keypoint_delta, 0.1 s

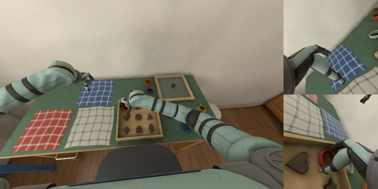R -101 590 327, 0 100 0, -77 0 64, 61, tips 13 3 105, 18 76 106, 3 76 105. L -291 425 373, 0 100 0, 9 0 -100, 81, tips 13 10 103, 18 -89 104, 3 -90 105. Base. Head -5 50. Camera 1423, 1 81 59, 100 -1 0

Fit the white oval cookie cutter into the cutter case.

R500495501504499497497499503t500500500i500500500m500500500 L500500500 B500500500
